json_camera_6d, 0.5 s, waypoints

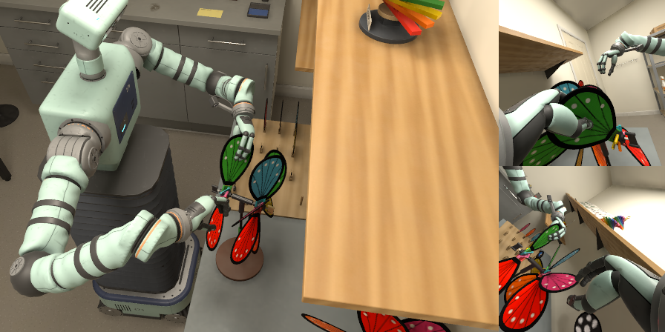R -69 116 887, 40 43 81, 56 -81 15, 26, tips 13 20 104, 20 59 106, 5 58 105. L -31 -26 1100, -27 96 11, -51 -24 83, 0, tips 16 -35 103, 20 -45 105, 5 -42 105. Base. Camera 1994, 3 -66 -75
{"right": {"position": [-0.069, 0.116, 0.887], "rotation": [-0.722, -0.394, 0.569, 0.563, -0.812, 0.152], "gripper": 0.026, "thumb": [0.013, 0.020, 0.104], "index": [0.020, 0.059, 0.106], "middle": [0.005, 0.058, 0.105]}, "left": {"position": [-0.031, -0.026, 1.100], "rotation": [-0.818, -0.163, -0.551, -0.510, -0.237, 0.827], "gripper": 0.000, "thumb": [0.016, -0.035, 0.103], "index": [0.020, -0.045, 0.105], "middle": [0.005, -0.042, 0.105]}, "base": [0.000, 0.000, 0.000]}

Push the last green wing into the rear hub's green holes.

{"right": {"position": [-0.068, 0.116, 0.887], "rotation": [-0.722, -0.386, 0.574, 0.558, -0.815, 0.154], "gripper": 0.026, "thumb": [0.013, 0.020, 0.104], "index": [0.020, 0.058, 0.105], "middle": [0.005, 0.058, 0.105]}, "left": {"position": [-0.024, -0.024, 1.133], "rotation": [-0.740, -0.371, -0.561, -0.589, -0.043, 0.807], "gripper": 0.001, "thumb": [0.023, -0.080, 0.061], "index": [0.012, -0.017, 0.087], "middle": [0.002, -0.017, 0.083]}, "base": [0.000, -0.001, 0.000]}
